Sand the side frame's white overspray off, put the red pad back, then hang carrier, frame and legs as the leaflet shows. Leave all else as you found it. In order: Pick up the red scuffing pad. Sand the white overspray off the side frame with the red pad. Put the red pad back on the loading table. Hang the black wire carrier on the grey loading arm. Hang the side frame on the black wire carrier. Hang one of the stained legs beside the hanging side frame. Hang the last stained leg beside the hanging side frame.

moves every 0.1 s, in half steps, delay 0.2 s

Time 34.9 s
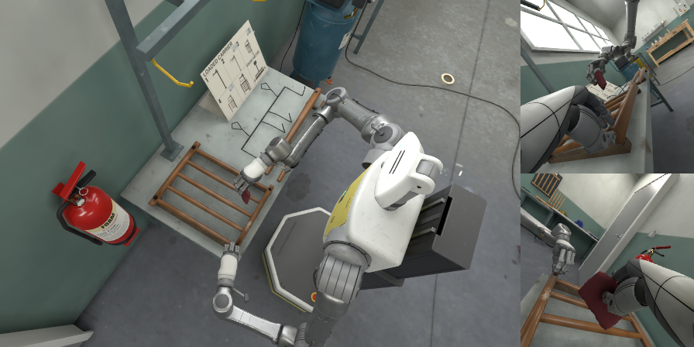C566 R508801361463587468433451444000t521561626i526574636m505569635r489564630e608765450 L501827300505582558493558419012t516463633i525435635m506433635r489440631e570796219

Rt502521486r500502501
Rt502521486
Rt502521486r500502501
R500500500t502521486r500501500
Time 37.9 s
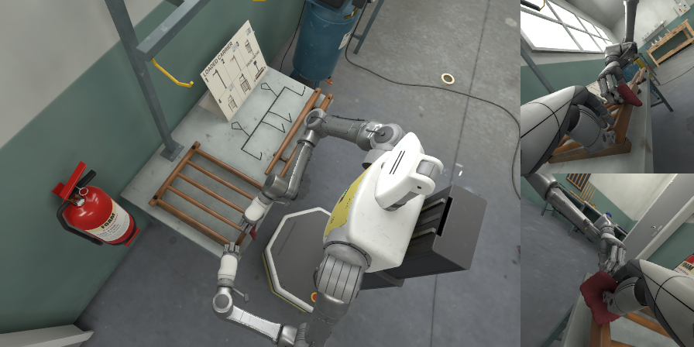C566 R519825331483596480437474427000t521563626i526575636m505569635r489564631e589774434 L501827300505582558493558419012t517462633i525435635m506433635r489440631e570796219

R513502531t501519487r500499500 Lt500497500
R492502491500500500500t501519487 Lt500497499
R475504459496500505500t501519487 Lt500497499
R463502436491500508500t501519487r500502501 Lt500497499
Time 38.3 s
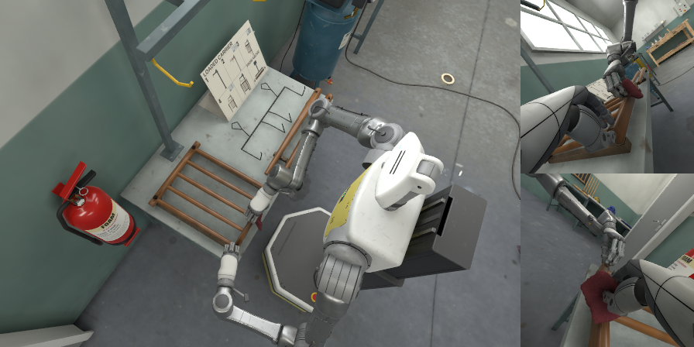C566 R523825338486597483436478426000t521563625i526575636m505569635r489563630e592770440 L501827300505582558493558419012t517462633i525435635m506433635r489440631e570796219

R456502425489502509500t501519487 Lt500497499
R457502424489502509500t501519487r500502501 Lt500497499
R463502432491500510500t501519487r500501500 Lt500497499
R469502444491500508500t501519487
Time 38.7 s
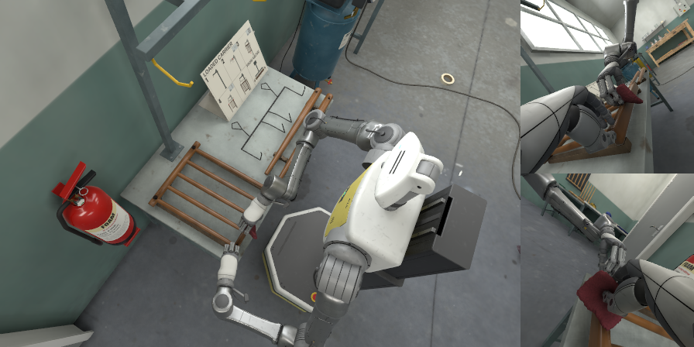C566 R514825322480595476438469428000t521563626i526575636m505569635r489565631e586780426 L501827300505582558493558419012t517462633i525435635m506433635r489440631e570796219

R486500477t501519487
R508500515502500501500t501519487r500498499
R526500550508500496500t501519487r500497499
R539500571509502492500t501519487e518462562 Lt500497499
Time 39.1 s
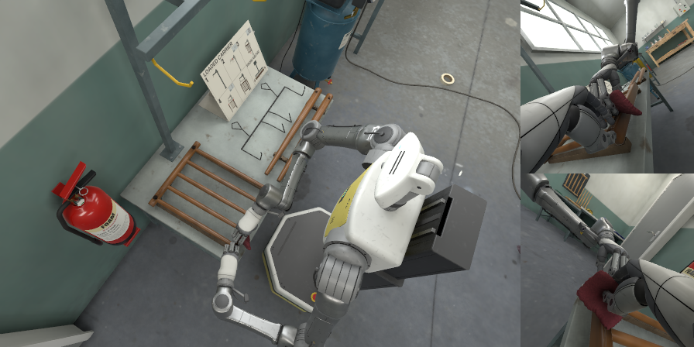C566 R511825316477594473439465429000t521563626i526575636m505569635r489565631e585782421 L501827300505582558493558419012t517462633i525435635m506433635r489440631e570796219

R544500581511502491500t501519487r500499500 Lt500497499
R543502583511500491500t501519487r500502501 Lt500497499
R539502575511500491500t501519487 Lt500497500
R533502563509500492500t501519487r500503501 Lt500497500
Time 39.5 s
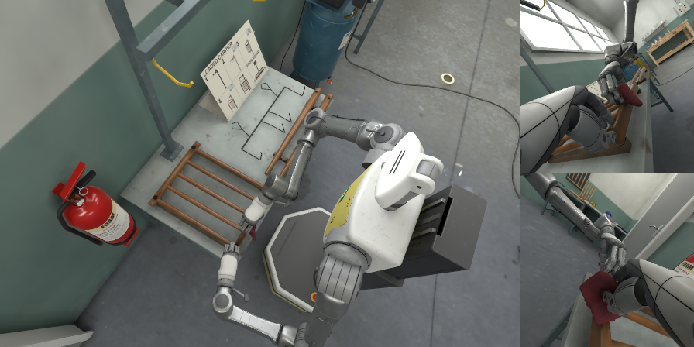C566 R519825331483596480437474427000t521563625i526575636m505569635r489563630e590774434 L501827300505582558493558419012t517462633i525435635m506433635r489440631e570796219

R513502531t501519488r500501500 Lt500497499
R492502491500500500500t501519488 Lt500497499
R475504459494500505500t501519487r500498499 Lt500497499
R463504436491500508500t501519487r500498499 Lt500497499
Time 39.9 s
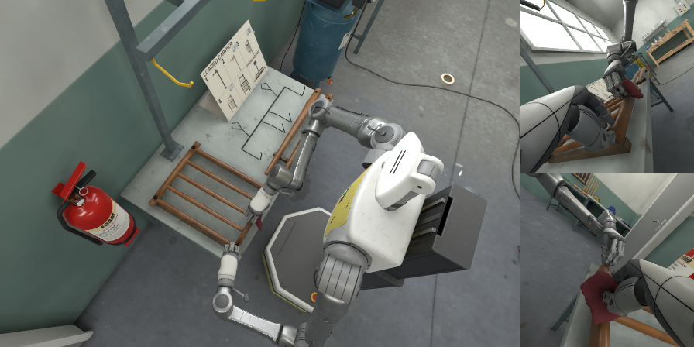C566 R522825337485597483436477426000t521563626i526575636m505569635r489565631e591770438 L501827300505582558493558419012t517462633i525435635m506433635r489440631e570796219

R456502425491500510500t501520487r500498499 Lt500497499
R455502423489502509500t501520487 Lt500497499
R461502431489502509500t501520487r500498500
R469502444491500508500t501520487
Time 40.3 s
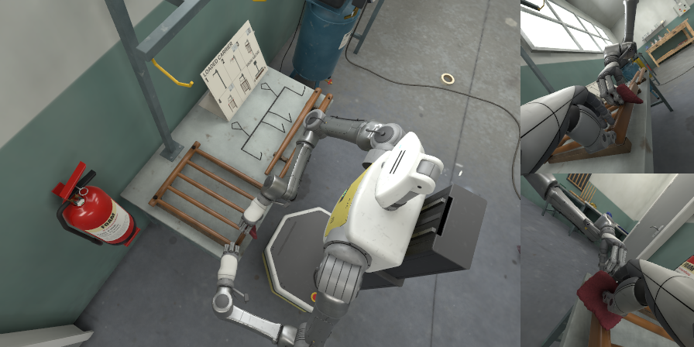C566 R514825322480595476438469428000t521562626i526575636m505569635r489563630e586779426 L501827300505582558493558419012t517462633i525435635m506433635r489440631e570795219

R488500477496500505500t501520487r500500501
R511500518502500501500t501520487r500504501e505492518
R529500553506502495500t501520487
R539500575509502492500t501519487 Lt500497499
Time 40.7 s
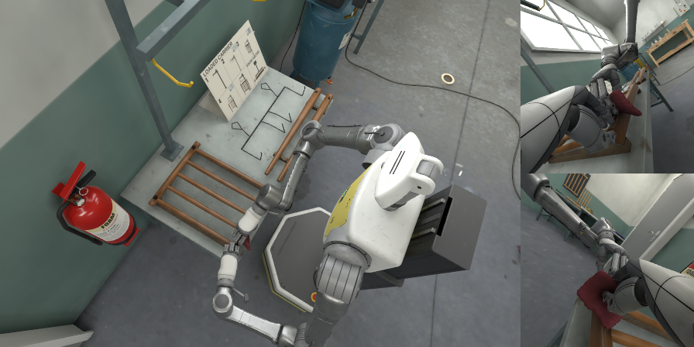C566 R511825316477594473439465429000t521563626i526575636m505569635r489564631e585782421 L501827300505582558493558419012t517462633i525435635m506433635r489440631e570796219

R545502583512500489500t501519487r500497499 Lt500497499
R546502586514500490500t501519487r500495498 Lt500497499
R542484580t501519487r500496499 Lt500497499
R535456568497502503500t501519487r500501500 Lt500497500
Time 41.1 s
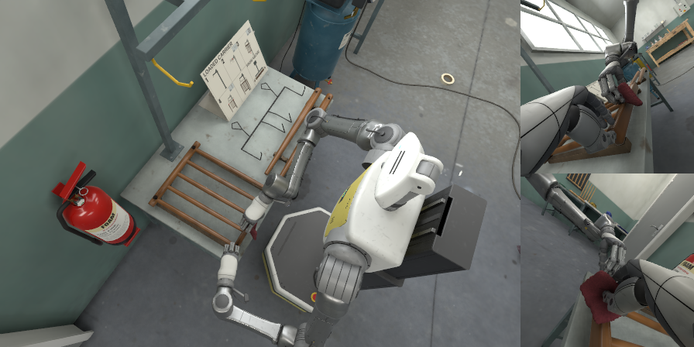C566 R520825332483597481437474427000t521563626i526575636m505569635r489563630e590774435 L501827300505582558493558419012t517462633i525435635m506433635r489440631e570796219

R514432557486508510500t501519487r500503501 Lt500497500
R490420553483512515500t501520487 Lt500497499
R464426554482514517500t501520486r500499500 Lt500497499
R447438557482514517500t501520486r500497499 Lt500497499
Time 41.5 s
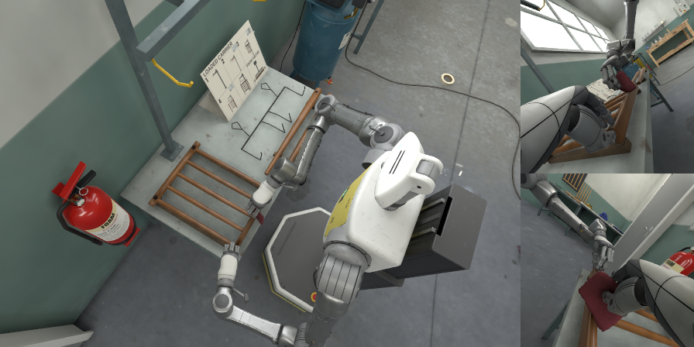C566 R522813345476594475435465432000t521562626i526575636m505569635r489564630e602768445 L501827300505582558493558419012t517462633i525435635m506433635r489440631e570796219

R445452554485514514500t502520486r500498499 Lt500497499
R453466544490512512500t502520486r500501500 Lt500497499
R470478528495508509500t502520486 Lt500497499
R488490513t502520486r500500501 Lt500497499
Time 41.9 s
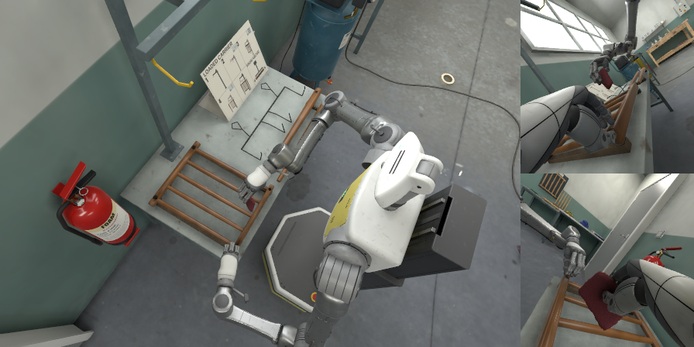C566 R511802355464588468433452443000t521562626i526575636m505569635r489562630e607767447 L501827300505582558493558419012t517462633i525435635m506433635r489440631e570796219

Rt502520486r500498500
Rt502520486r500499500 Lt500497499
R502498501t502520486r500504501 Lt500497499
R494498513499504502500t502520486 L501498496t499499500i500501500m500501500r500497500
R484498531499512504500t502520486r500502500 L500488492t498507501i500493500m500494500r500489501
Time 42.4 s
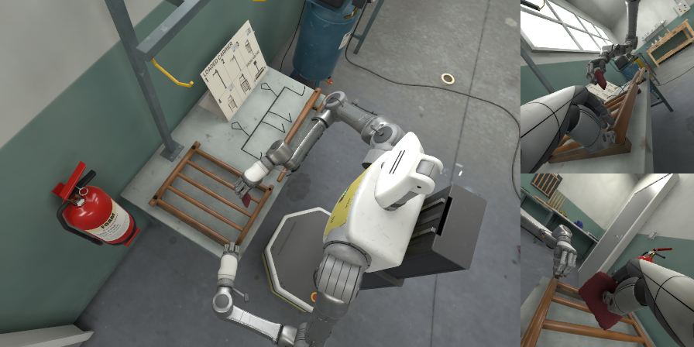C566 R509801357462587468433450444000t521562626i526575636m505569635r489562630e608768447 L501827300505582558493558419012t517462633i525435635m506433635r489440631e570796219

R474498550498522506500t502520486r500497499e528520490 L500474487t497516501i500485500m500488500r500483500
R466498569498530508500t502520486r500495498e535530482 L499464483t497517501i500484500m500486500r500488499
R458498581498534508500t502520486e538542472 L497458482500498500500r500489499
R454498586497536510500t502520486r500501500e534548465 L495454484501494503500r500493500
